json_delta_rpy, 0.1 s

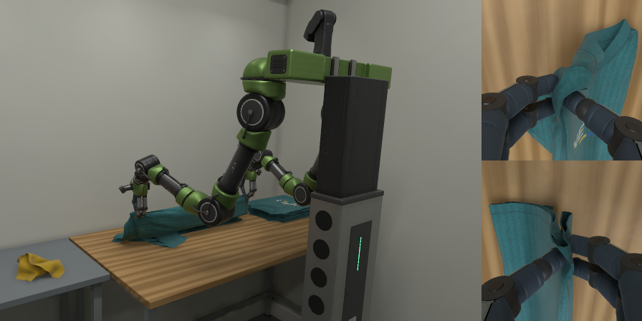R 638 -266 949, 11 1 -99, -99 -12 -11, 0, tips 0 -4 145, 12 12 146, -12 12 146. L 636 343 949, 10 -1 -99, 99 -12 10, 0, tips 0 7 145, 12 -10 147, -12 -10 146. Base. Camera -807 1124 1449, 72 -67 -16, -67 -74 5

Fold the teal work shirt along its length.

{"right": {"position": {"x": -1.9, "y": 0.6, "z": 1.0}}, "left": {"position": {"x": -2.5, "y": -0.4, "z": 0.0}}}
